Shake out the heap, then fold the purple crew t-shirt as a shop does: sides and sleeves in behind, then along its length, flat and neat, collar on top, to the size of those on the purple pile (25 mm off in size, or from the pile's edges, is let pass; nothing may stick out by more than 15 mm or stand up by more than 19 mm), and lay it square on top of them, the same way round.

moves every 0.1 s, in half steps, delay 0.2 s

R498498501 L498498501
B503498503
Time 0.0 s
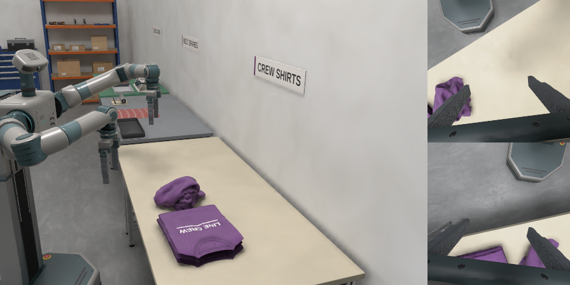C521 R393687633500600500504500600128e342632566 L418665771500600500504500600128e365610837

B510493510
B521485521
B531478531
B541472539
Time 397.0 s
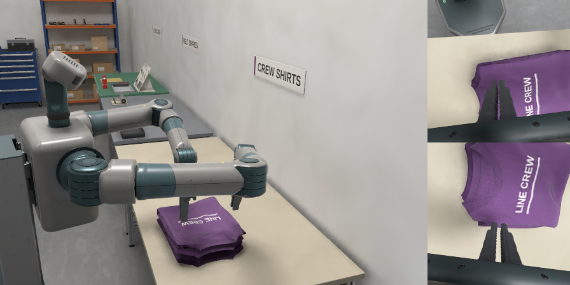C521 R523706606490596525462473588012e525626506 L473708584495599512461487591005e443619650

R489470550483500491500 L484476534494500497504
R491472549483500491495 L484476534492500498495
R491470549483500491500 L484476534492498498500
R491472549484500493500 L484476534491500496500
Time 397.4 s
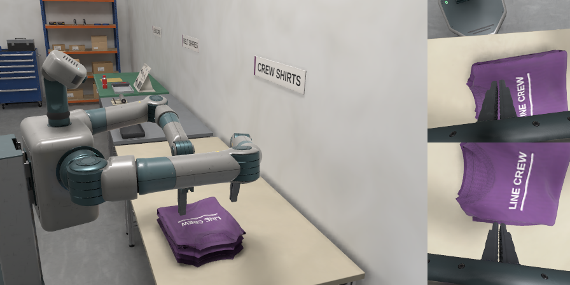C521 R522702614493599516461483590004e521622520 L471704590497600508461491592005e436617657

R490474544484500493500 L485476531492500498500
R491474542487500493500 L487478530494500497500
R492478534487500493500 L489480525495500498500e465490528
R494482526 L492484518496500497500e471490523
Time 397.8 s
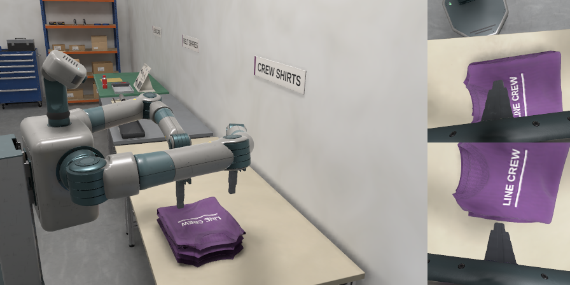C521 R521697623497600506460493592000e515619534 L469701595499600503461496592000e429616665

R494488515 L494490510
hold
R500496500499500498500
hold
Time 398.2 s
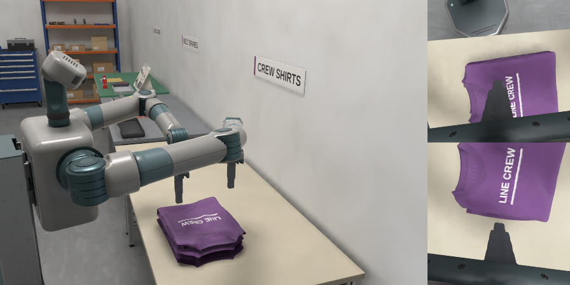C521 R520694628500600500460500592000e509617543 L468698599500600501461500592000e424614669

hold
hold
hold
R498498497
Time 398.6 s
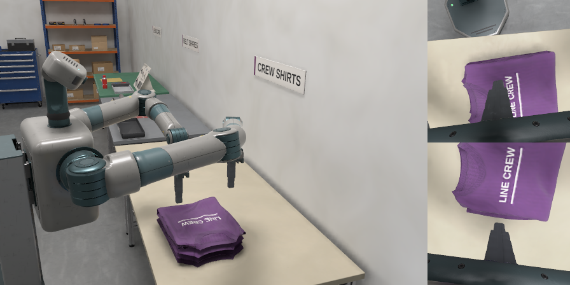C521 R520694628500600500460500592000e509617544 L468698599500600501461499592000e424614669

R500498496 L500498496
R502498495 L502498495
hold
hold
R498498497
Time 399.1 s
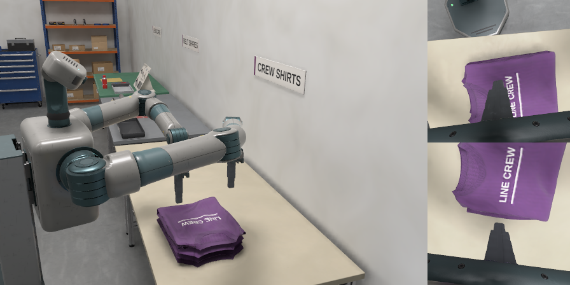C521 R520694628500600500460500592000e509617544 L468698599500600501461499592000e424614669

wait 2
R503508496500500500510 L500504491
R507518496500500500529 L501510481
R514532497 L502518471
R519542496500500500523 L505524463
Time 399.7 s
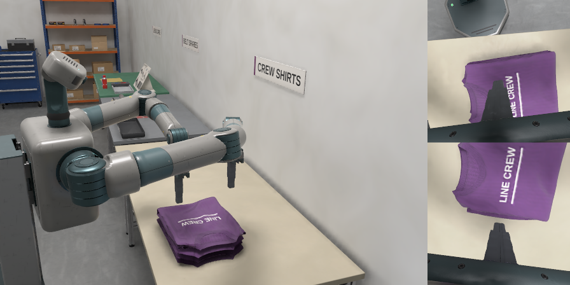C521 R520694628500600500460500592010e509617543 L468698599500600501461499592000e424614669

R525552495 L505530456
R528556496500502500522 L507534450498498501500
R528560496 L508536448
R528560496502500499523 L508536448
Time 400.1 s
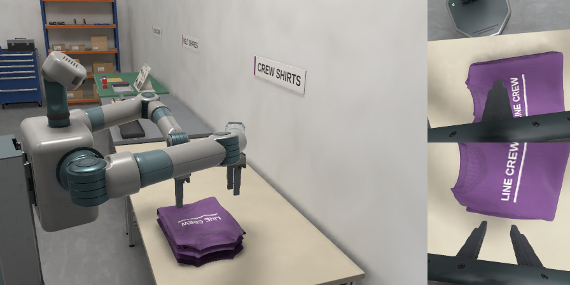C521 R523701628500600500460500592052e509621544 L469702594500600501461499592000e428617665

R528562496 L506536449
R528560496502500499513 L506536449
R523562496 L506536453
R517562497 L505536460
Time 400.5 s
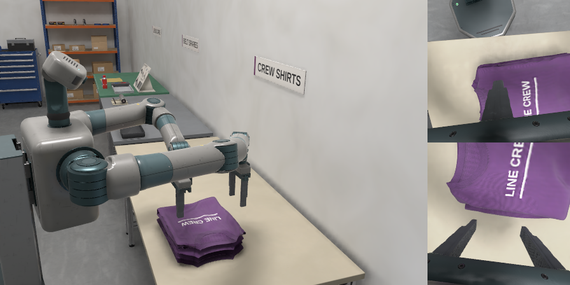C521 R528711628500600500460500592097e507628546 L470708586499600500460500592000e434622660

R510564497 L503536469
R504564495 L502536478
R499564494 L502534483
R497560495 L502532487
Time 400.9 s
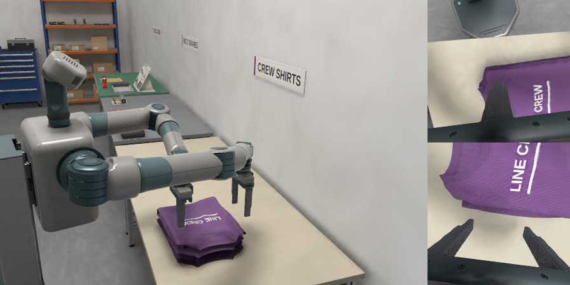C521 R532721627500600500461500592110e505635548 L471714579499600500460500592000e439627654

R495550496 L500526488
R498538497 L500518491
R498522497 L499510494
hold
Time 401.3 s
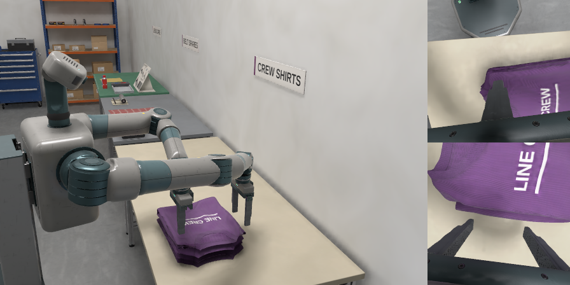C521 R532732627500600500461500592110e503642549 L472720577499600500460500592000e441631652

hold
hold
hold
hold
R496496497
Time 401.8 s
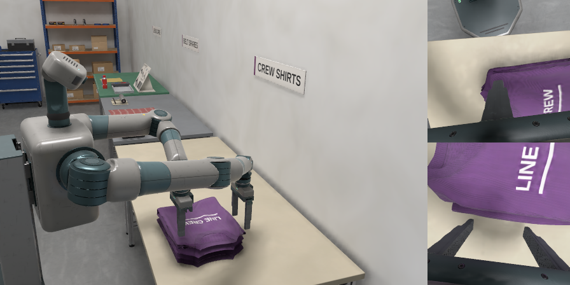C521 R532735627500600500461500592110e502644550 L472721576500600500460500592000e441632652

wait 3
R495496496
R493498495
R490498494
R486498492
R486496492
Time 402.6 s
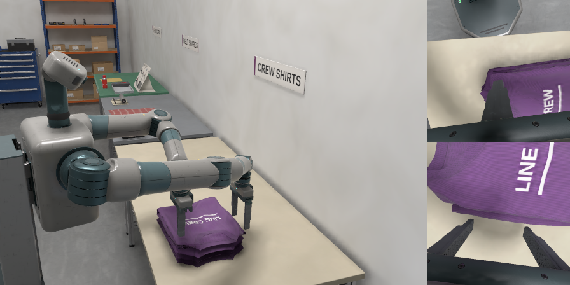C521 R531735627500600500461500592110e503643549 L472721576500600500460500592000e441632652

R483496491
R483496491
R483496491
R483496491
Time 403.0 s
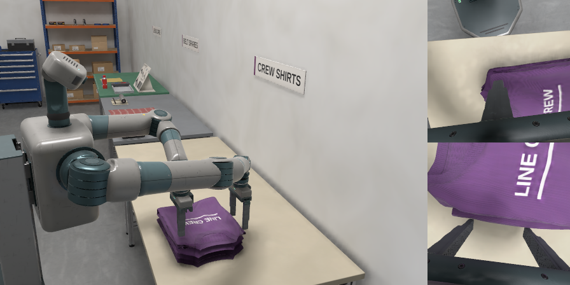C521 R529735626500600500461500592110e504643547 L472721576500600500460500592000e441632652

R483494491
R483494491
R484492493
R486492492
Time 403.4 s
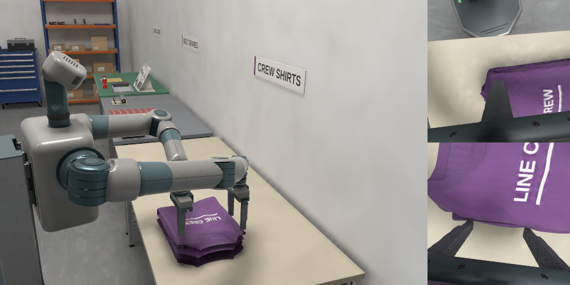C521 R527734625500600500461500592110e506642545 L472721576500600500460500592000e441632652

R486492492
R487494493
R488494495
hold
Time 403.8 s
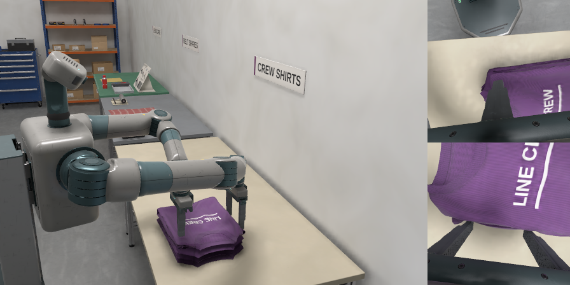C521 R525733624500600500461500592110e507641544 L472721576500600500460500592000e441632652

hold
hold
hold
R503498501
R506496503500498500500
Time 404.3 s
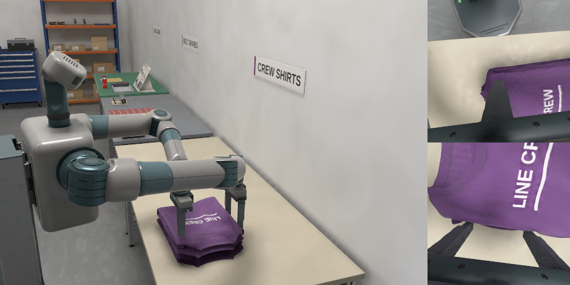C521 R524733623500600500461500592110e508640543 L472721576500600500460500592000e441632652

R512494505
R517492506
R521488509
R523484508500500500500
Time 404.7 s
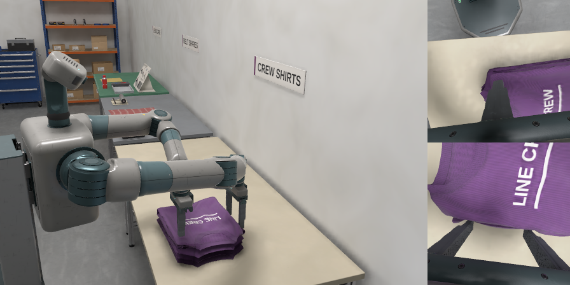C521 R526733624500600500460500592110e507641544 L472721576500600500460500592000e441632652

R521480509
R520476507
R517472506500500500500
R515470506
